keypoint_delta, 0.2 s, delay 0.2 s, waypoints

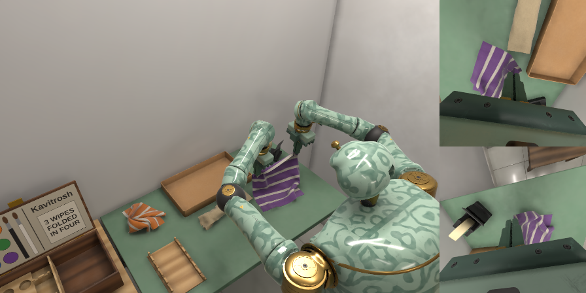R 287 957 1123, -6 100 7, 58 9 -81, 2. L 112 958 1001, -4 100 7, -58 -9 81, 2. Base. Camera 1087, -2 64 77, 100 4 0

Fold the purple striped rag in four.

R481516525506502494501500501 L483517525504501492499500499 B500500500
